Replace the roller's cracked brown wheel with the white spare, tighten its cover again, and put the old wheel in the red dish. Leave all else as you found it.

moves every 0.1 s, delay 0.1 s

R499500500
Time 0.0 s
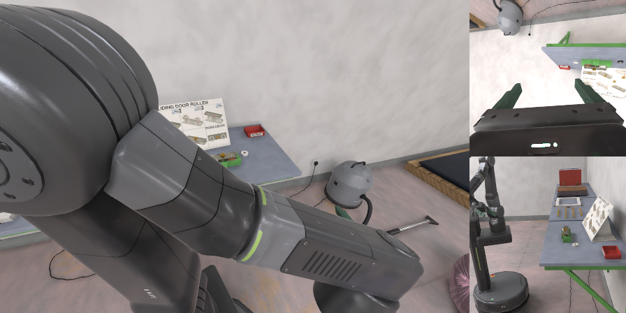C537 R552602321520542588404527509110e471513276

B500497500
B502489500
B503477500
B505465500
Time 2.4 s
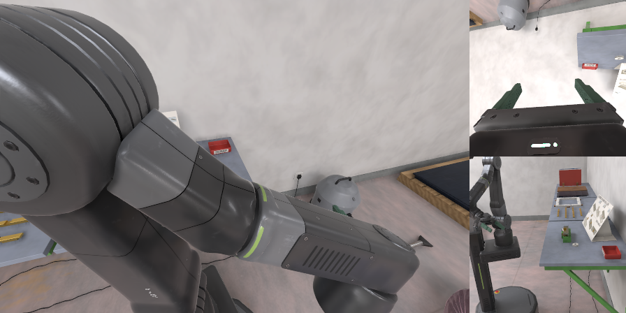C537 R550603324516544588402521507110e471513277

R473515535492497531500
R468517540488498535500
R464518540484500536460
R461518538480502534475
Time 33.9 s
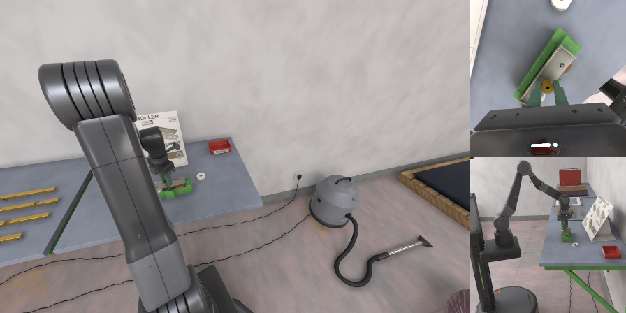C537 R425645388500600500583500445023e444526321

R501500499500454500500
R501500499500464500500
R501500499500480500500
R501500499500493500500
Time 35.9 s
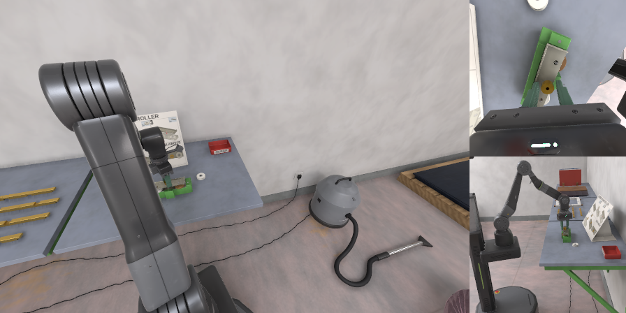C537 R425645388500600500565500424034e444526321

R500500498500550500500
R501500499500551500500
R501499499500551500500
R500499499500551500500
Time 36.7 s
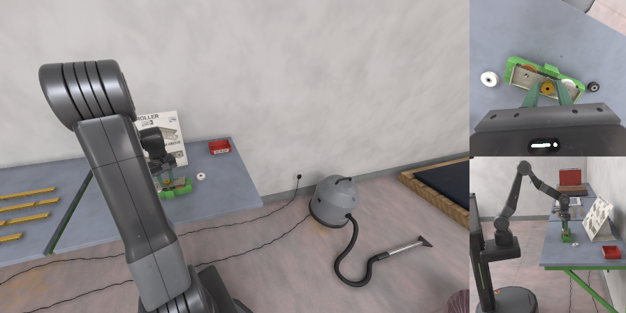C537 R425645388500600500420500440034e444526321

R501500499500551500500
R500499499500551500500
R500499499500551500500
R500499499501550500500
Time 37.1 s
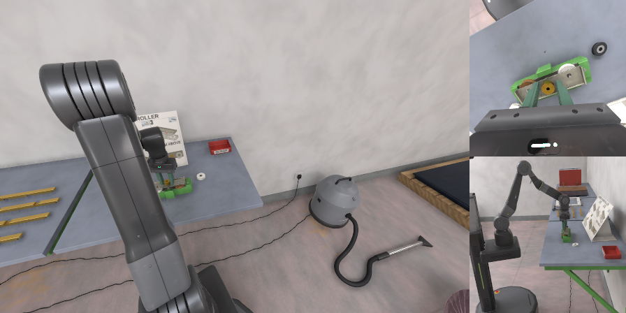C537 R425645388500600500401500514034e444526321

R500499499501550500500
R500499499500551500500
R501500499500550500500
R501500499500542500500
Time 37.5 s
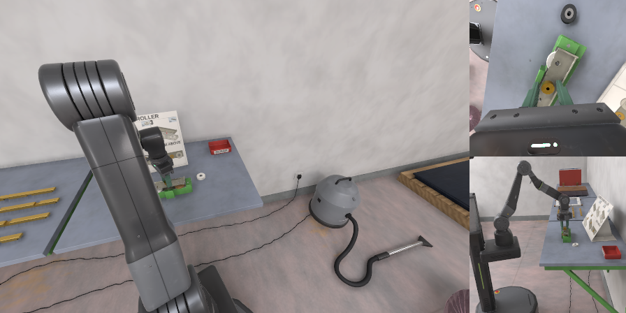C537 R425645388500600500438500578034e444526321

R501499499500533500500
R500499499500519500500
hold
hold
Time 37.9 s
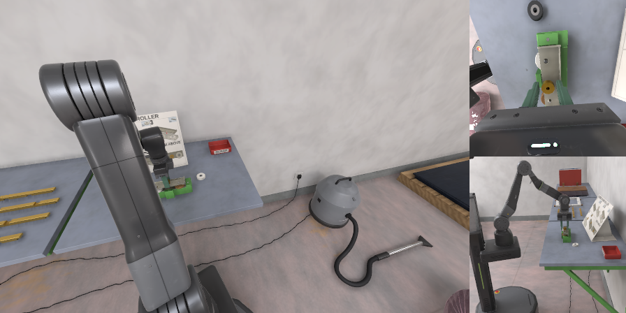C537 R425645388500600499474501597034e444526321

hold
R501499499501500500466
hold
hold
hold
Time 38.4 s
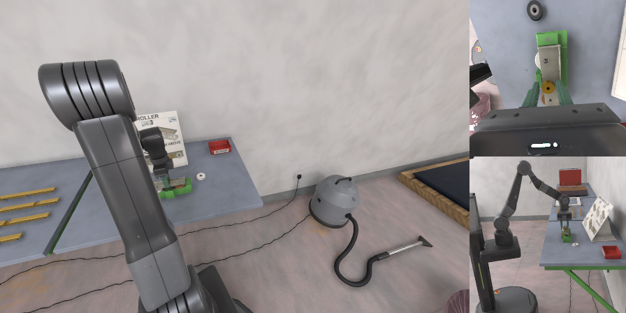C537 R425645388500600500474500597034e444526321

hold
hold
R500500499500492500500
R500500499500479500500
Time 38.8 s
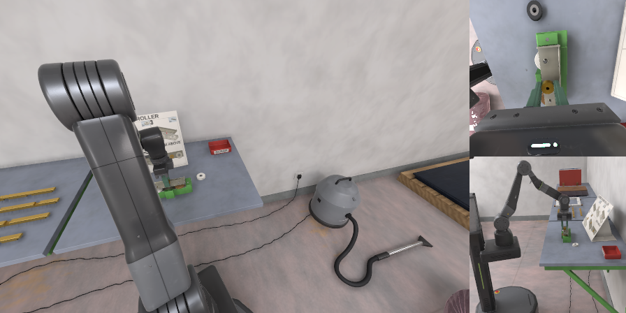C537 R425645388500600500473500596023e444526321

R500500499500465500500
R500500499500453501500
R500500499500447501500
R500500498500446500500
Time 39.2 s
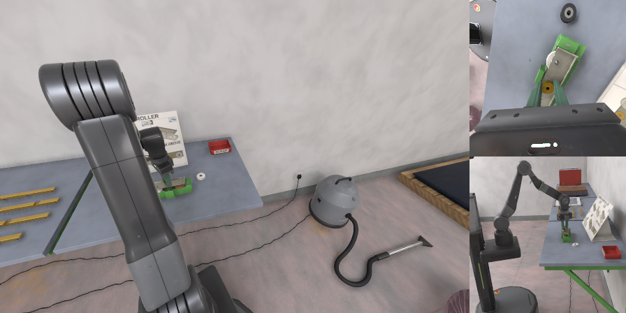C537 R425645388500600500431500573023e444526321

R500500498500445500500
R501500498500445500500
R501500498500446500500
R501500498499446500500
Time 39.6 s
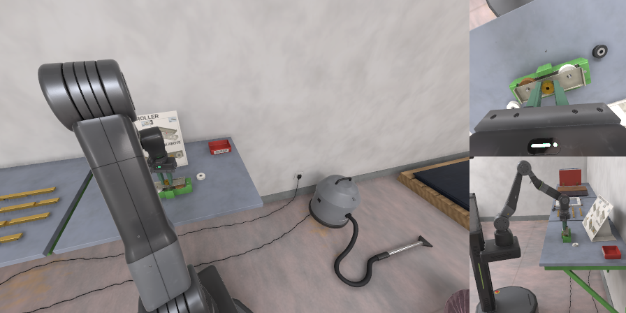C537 R425645388500600500401500488023e444526321

R501500498499445500500
R501500498500445500500
R501500498500445500500
R501500498499445500500
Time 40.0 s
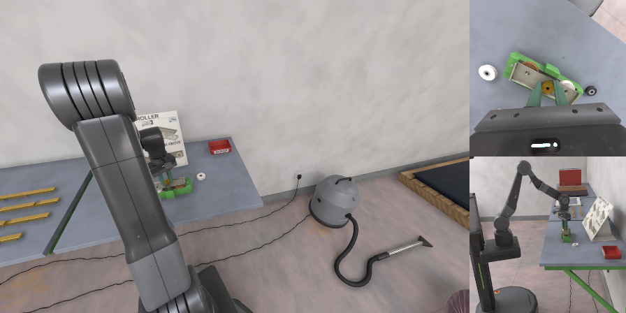C537 R425645388500600501442501419023e444526321

R501500498499446500500
R501500498500446500500
R501500498500445500500
R501500499499445500500
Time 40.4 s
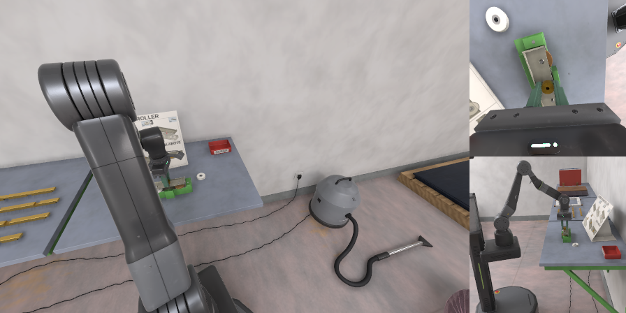C537 R425645388500600500521500402023e444526321

R501500499499445500500
R501500499500445500500
R501500499500446500500
R500500499500446500500
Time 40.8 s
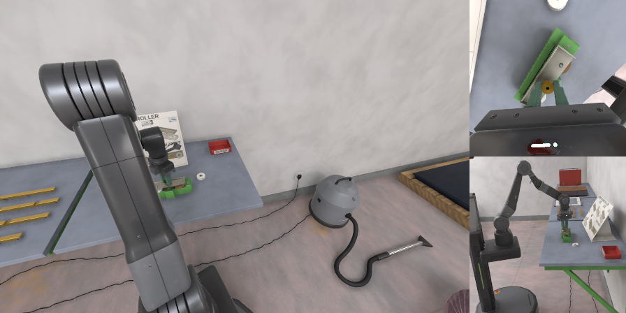C537 R425645388500600500586500449023e444526321

R500500499500450500500
R500500499500458500500
R501499499500472500500
R501497498500487500500
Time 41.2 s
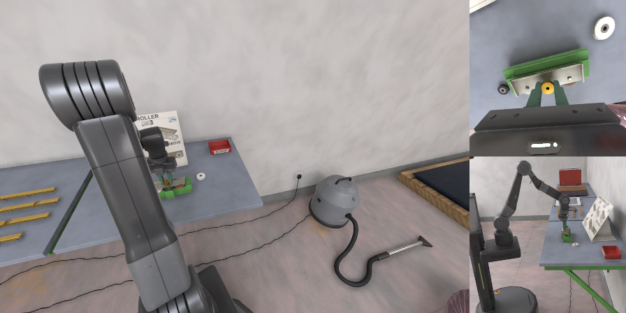C537 R425645388500600500599500510023e444526321

R500496499
R500496499
R501497499
R501498499
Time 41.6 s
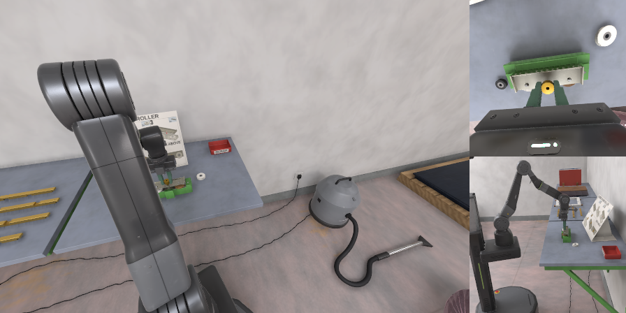C537 R425644388500600500598500522023e444525320

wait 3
R500499499
hold
hold
R504492499500502500500
R509486500500505500500
R522488501501512500500
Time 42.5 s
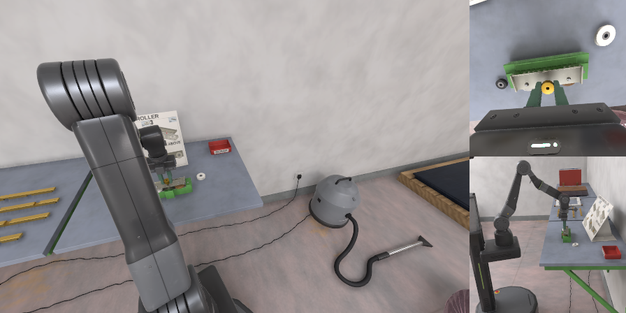C537 R425643388500600500598500521023e445525320

R534495502500518500500
R540499502500521500500
R541500502500522500500
R541500502500522500500
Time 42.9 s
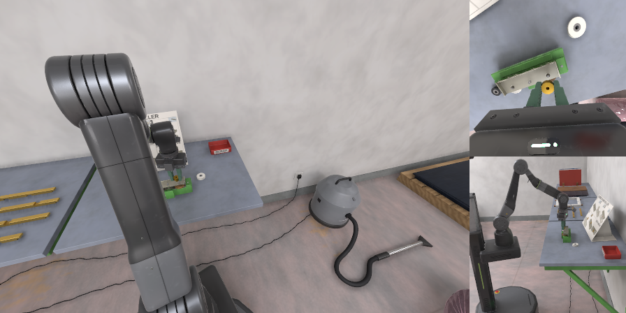C537 R438640389500600500600500496023e451523318

R541501502500521500500
R540502502501521499500
R538506502501521499500
R530517501500516499500
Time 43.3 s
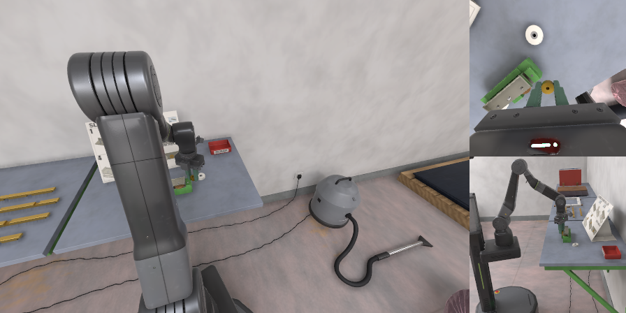C537 R454640390499600500595501468023e458522319

R520529501500510500500
R509535500500505500500
R503536499
R500528499
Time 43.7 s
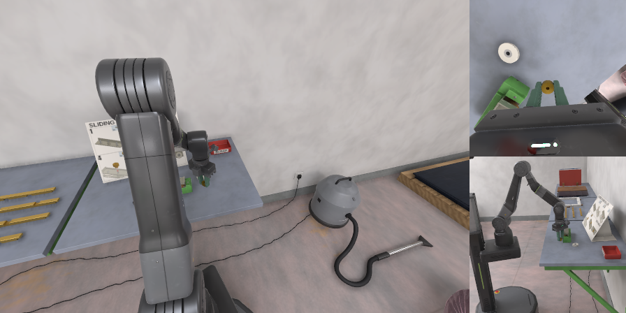C537 R466650391499600500586501449023e460526328

R500518499
R500508499
R500502498
hold
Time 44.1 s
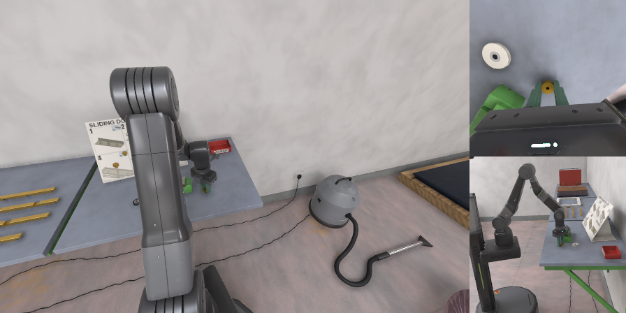C537 R466661391500600500586500448023e459530334

hold
hold
hold
R499499499
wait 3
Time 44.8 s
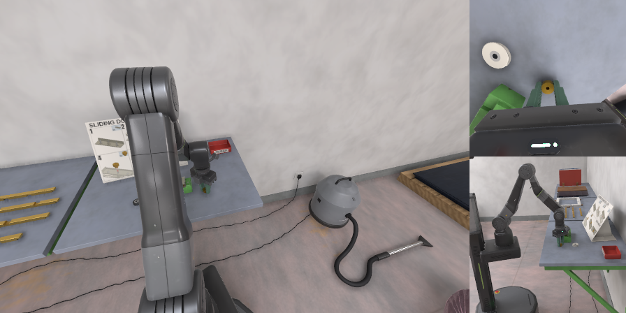C537 R466661391500600500586500448023e459530334

R500499499500500500531
hold
hold
hold
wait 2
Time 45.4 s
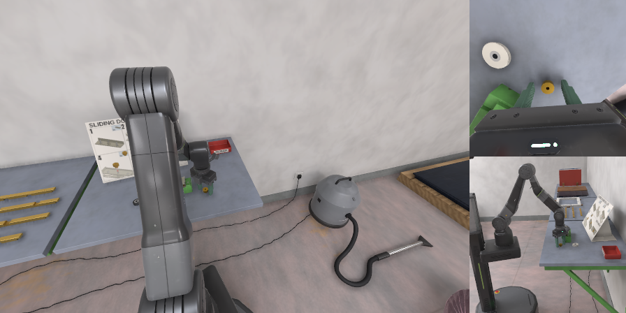C537 R466661391500600500586500448054e459530334

R500495499
R500486499
R499473499500501500500
R498459499
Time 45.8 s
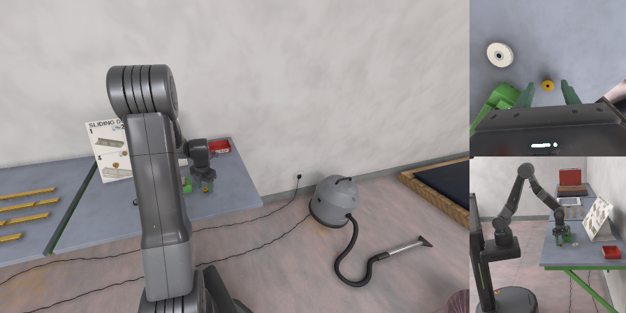C537 R466657391500600500586500448054e459529332

R488454498500506500500
R472460497500515500500
R457472498500522500500
R448486498500527500500
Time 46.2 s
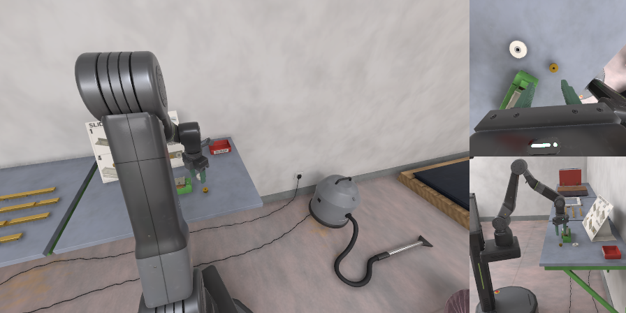C537 R457639391500600500576500435054e459522320

R444495498500530500500
R443499498500530500500
R449506498500527501500
R461518498500521501500
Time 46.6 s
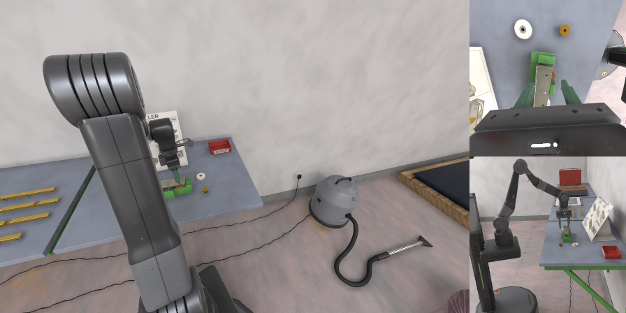C537 R433637391501600501542500409054e450523318

R476524499500513501500
R490524499
R498516499500501501500
R501507499
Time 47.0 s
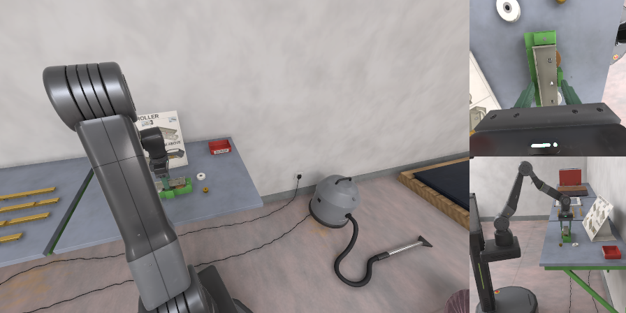C537 R424647390500600500526500404054e443527323

R501501499500500500500
hold
hold
hold
R501500499500500500460
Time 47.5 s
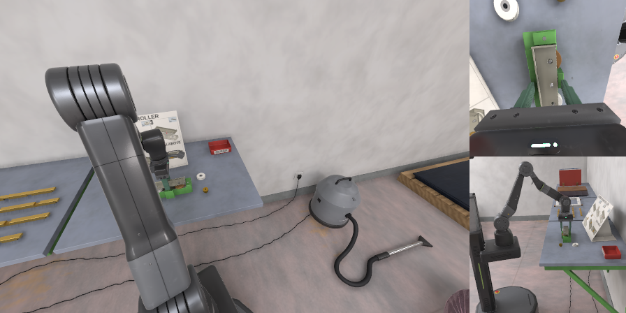C537 R424648390500600500526500404054e443527324

R501500499500500500460
R500499499500500500460
hold
R500499499500500500490
R501499499500500500490
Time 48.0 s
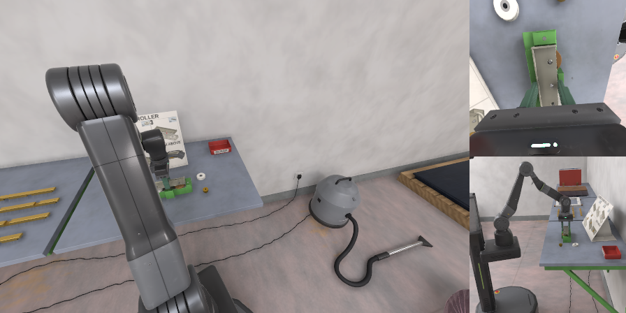C537 R424648390500600500526500404039e443528324

R501496499500500500490
R500491499
R500485499
R500481499
R503482491
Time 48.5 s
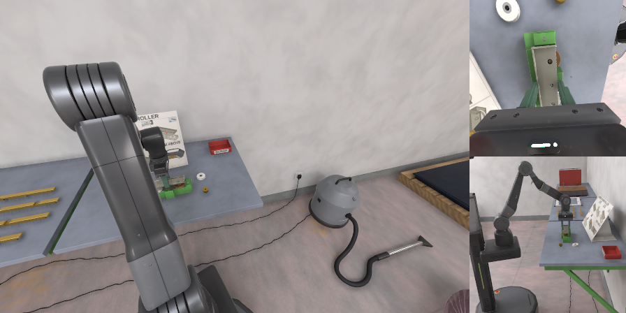C537 R424646390500600500526500404039e444526322

R508486475
R511493462
R513501455
R512515459
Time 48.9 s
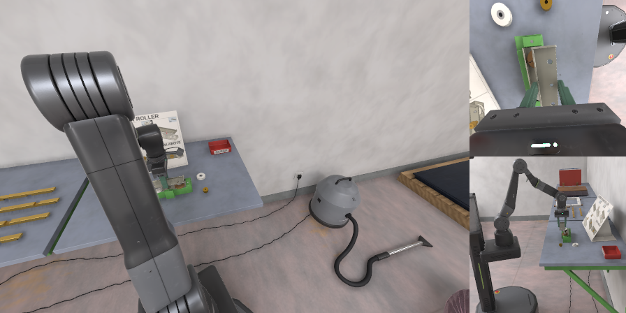C537 R427640381500600500526500403039e448521313

R508531470
R505540483
R502540493
R501533498
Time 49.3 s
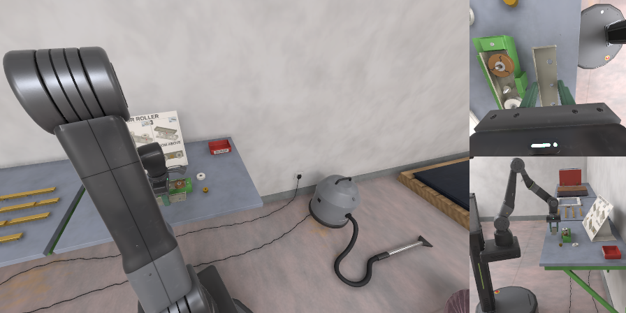C537 R431652368500600500526500404039e447521312

R500522500
R500511499
R501503499
R501500499
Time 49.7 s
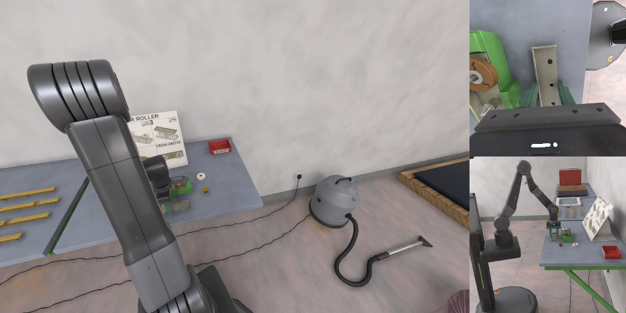C537 R431663367500600500526500404039e442526319

hold
hold
R500500499500500500513
hold
hold
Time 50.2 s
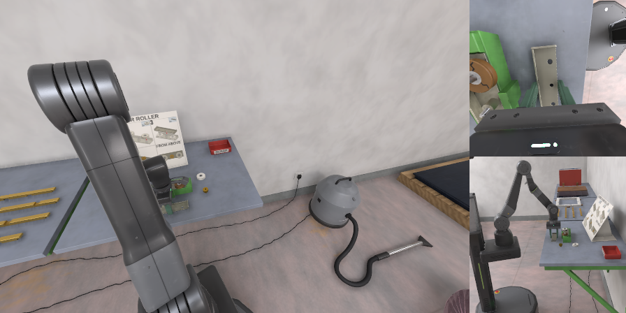C537 R431663368500600500526500404040e442526319

hold
R500496500501503500500
R500488500502507500500
R500476500503514501500
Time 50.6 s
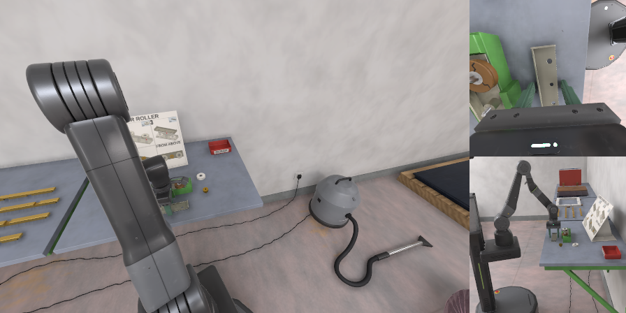C537 R431661368500600501523501403052e442525319

R501465501504521502500
R501461503505527503500
R502464506506530504500
R503472511506531505500
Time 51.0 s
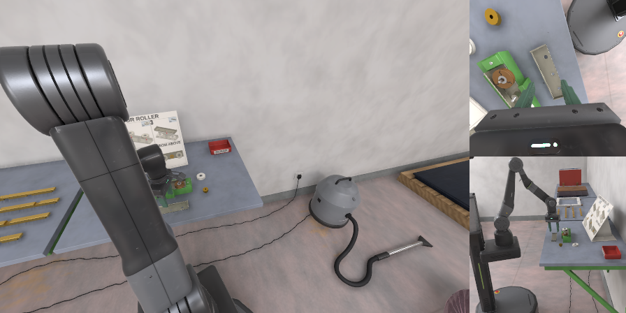C537 R431649369498600507495507400052e449519308

R505481515505531506500
R505489518505531507500
R506495520506531507500
R506498522505531508500
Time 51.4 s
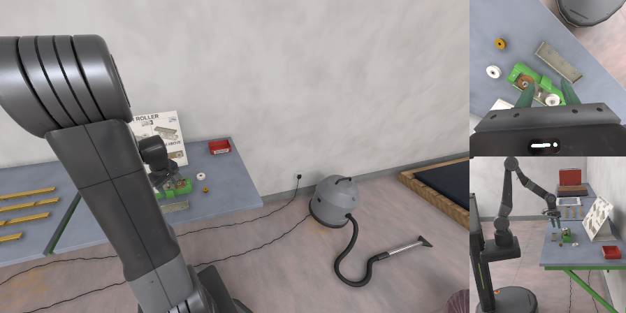C537 R433639376495598518444512418052e454517302

R507499522505531509500
R507499522505530509500
R507500521504530510500
R505507519504525509500
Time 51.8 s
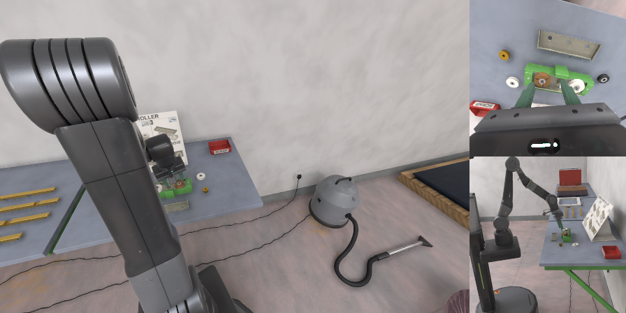C537 R436639386492596528412507453052e454518305

R502519516503516506500
R500524511501508503500
R500520506501503501500
R500512502501501501500
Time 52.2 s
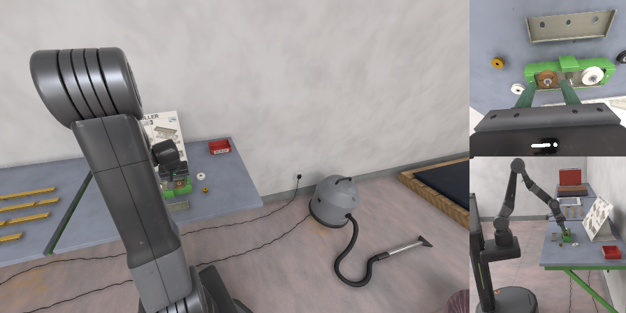C537 R437647392491594532404500474052e452521313

hold
R500500499
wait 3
R500500500500500500460
R500500500500500500460
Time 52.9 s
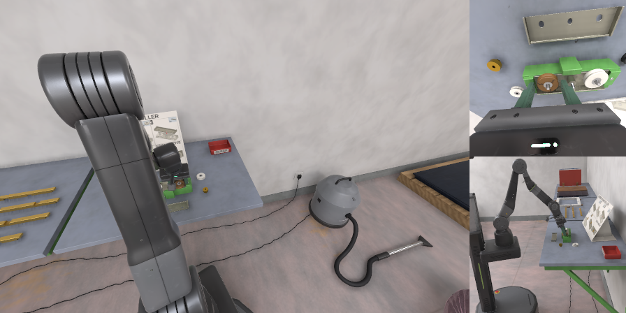C537 R437649393491594533403500474052e450522316

R500499499500500500460
hold
R500500499500500500460
R500500499500500500490
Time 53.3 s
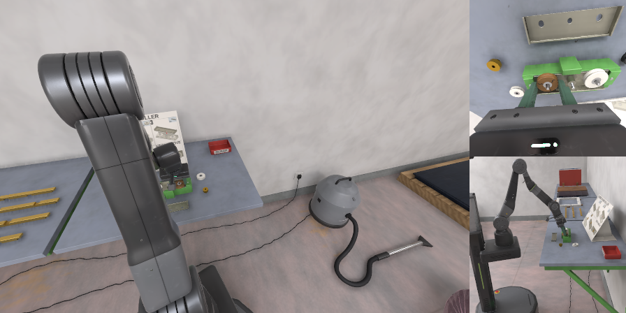C537 R436649393491594533403500474042e450522316

R501496499500500500490
R501489499500500500490
R500483499
R500480499
R502477504
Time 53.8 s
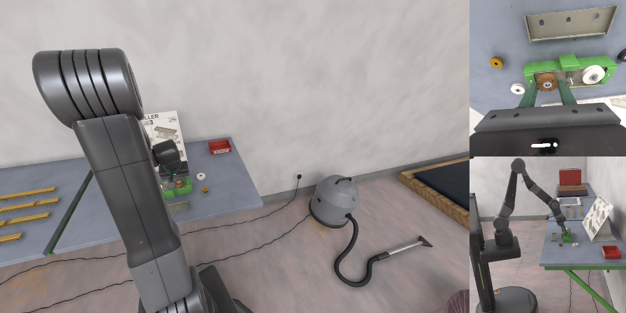C537 R437646393491594533403500474042e452521313

R506473512500501500500
R512479524500503500500
R518491538500504499500
R521500547500504499500
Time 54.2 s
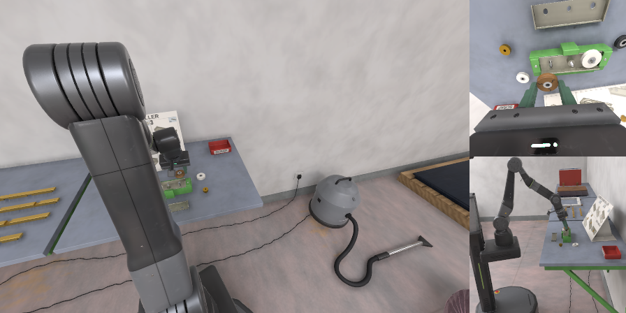C537 R438636397491594533403500475042e455519311

R522503549501505500500
R522503548501505500500
R522502547501505500500
R522502547501505500500
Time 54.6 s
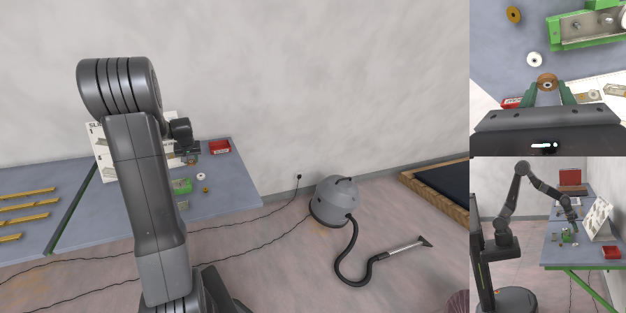C537 R447636417494594533402500482042e455526326

R522503547501505500500
R522503547501505499500
R522502547501505499500
R522502547502505500500
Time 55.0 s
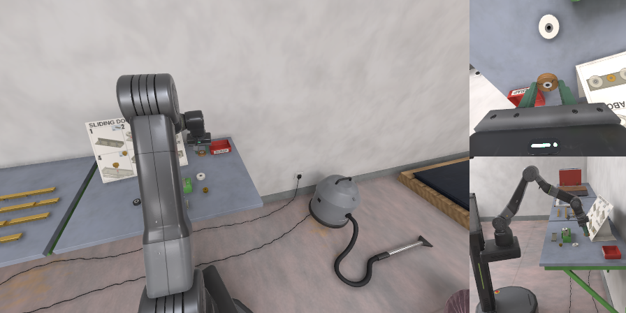C537 R458638441497594534400500490042e457535341

R522502547502505500500
R521502547501505500500
R521503547501505500500
R521507545501504500500
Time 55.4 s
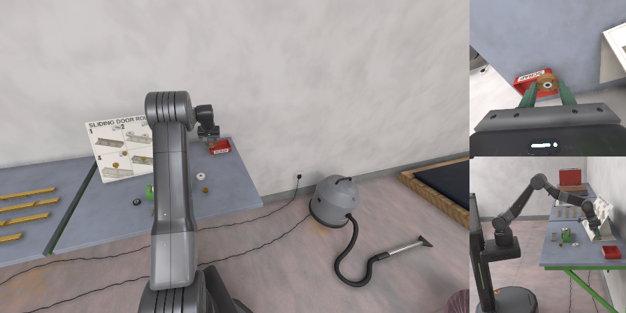C537 R468640462499594535400500498042e461549356

R519511541501503500500
R515513532
R509512521502501500500
R504507510
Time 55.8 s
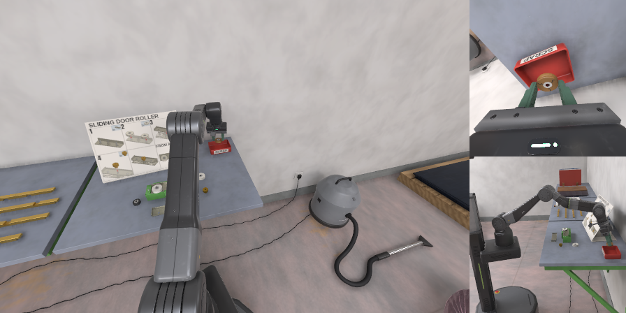C537 R476644478501594535400500502042e464568369

R502502503
hold
hold
hold
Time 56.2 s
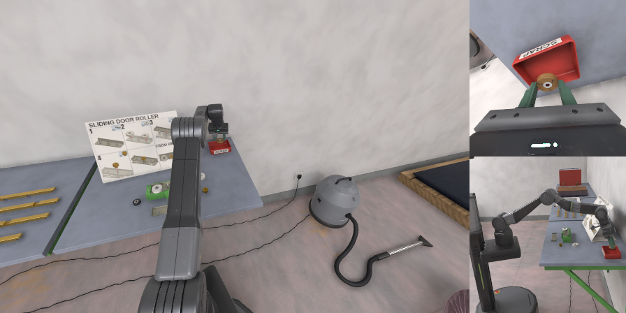C537 R478647483501593536400500503042e464572372

hold
R498505498
R497512497
R497520497
R498523497
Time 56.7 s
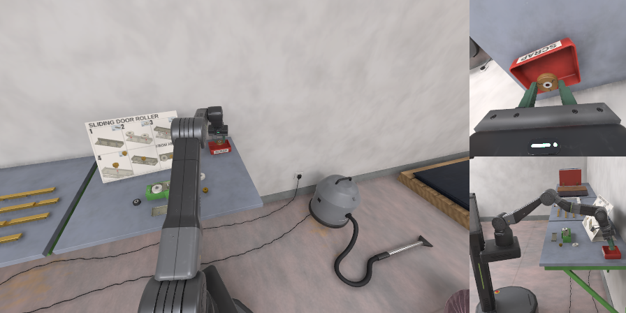C537 R477650482501593536400500503042e464572372

R498521498
R499514499
R500506498
R500500498
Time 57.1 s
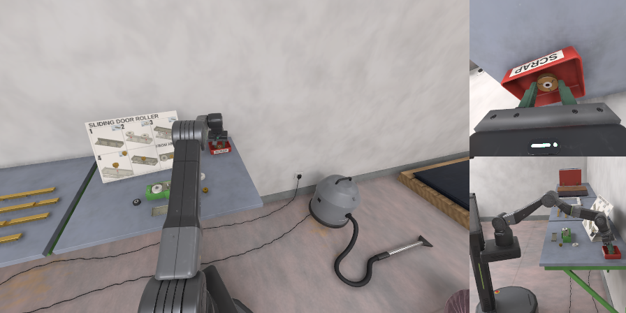C537 R476659482501593536400500503042e464575373

hold
hold
R500499499500500500510
hold
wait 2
